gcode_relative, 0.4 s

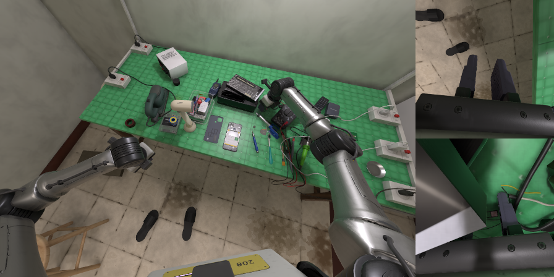R 650 -403 15, 13 5 -99, 38 -93 0, 37. L 401 221 119, 17 13 -98, 64 -77 1, 24. Camera 218 -9 667, 40 -6 -92, -15 -99 0

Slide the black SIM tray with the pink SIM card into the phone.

T1 G91 G1 X0.0 Y0.0 Z0.0 A0.2 B-0.3 C0.0 S33.6
